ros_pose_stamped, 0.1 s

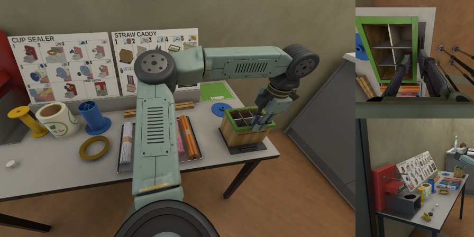R 544 -379 144, 1 0 -100, -100 2 -1, 21. Base. Camera 235 -14 551, 69 -12 -72, -17 -98 0
pose: {position: {x: 0.5441, y: -0.3792, z: 0.1438}, orientation: {x: -0.701, y: 0.713, z: -0.003, w: 0.005}}
gripper: {position: 0.0208}
base: {forward: 0.0000, left: 0.0000, turn_left: 0.000}

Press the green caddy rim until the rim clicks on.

pose: {position: {x: 0.5489, y: -0.3796, z: 0.1580}, orientation: {x: -0.701, y: 0.713, z: 0.000, w: 0.002}}
gripper: {position: 0.0608}
